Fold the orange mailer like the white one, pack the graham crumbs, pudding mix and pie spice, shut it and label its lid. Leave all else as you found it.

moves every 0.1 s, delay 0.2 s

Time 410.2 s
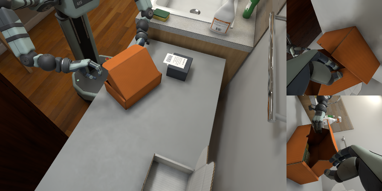C557 R449649374558577475581449530019t513524604i517555605m503556605r490556602e367581412 L503667412553519418584477549000t512471604i517460604m503461604r490456600e484596499

R498479497519514508500
R499487498511509505500e506488509 Lt497479491i498522486m501506496
R500495500e506497502
Re503501499 Li498523485m501504497
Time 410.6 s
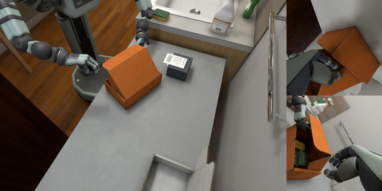C557 R448642373546588486589454503019t513524604i517555605m503556605r490556602e367572418 L503667412553519418584477549000t512471604i517460604m503460604r490456600e484596499

hold
R502498503501502500500t500497500i500503500m500502500r500502500
R511492508504510505500t500494500i500506500m500506500r500506500
R521485514506520510500t500491500i500509500m500509500r500509500 Lm499503499
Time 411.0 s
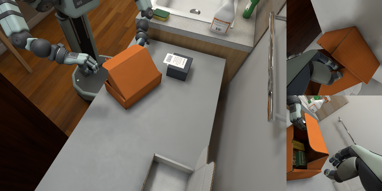C557 R448642373545588486589455501019t513523604i517555605m503556605r490556602e368572419 L503667412553519418584476549000t512471604i517460604m505462603r490456600e484595499

R526482517507525513500t500489500i500510500m500510500r500510500
R526484516508525513500t500489500i500511500m500511500r500511500
R528488514509523514500t500488500i500511500m500511500r500511500
R530494512512520515500t500488500i500511500m500511500r500511500
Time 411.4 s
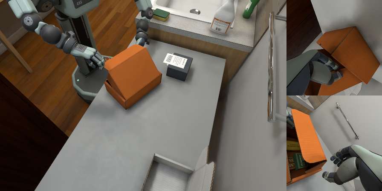C557 R458636379524596485590473466043t513512604i517567605m503568605r490568602e382559435 L504667412553519418584477549000t512471604i517460604m504462604r490456600e484595499

R535500511514519517500t500488500i500511500m500511500r500511500
R537504510515518517500t500489500i500510500m500511500r500510500
R538506510516518517500t500489499i500510499m500511500r500511500
R534506510515516516500i500507499
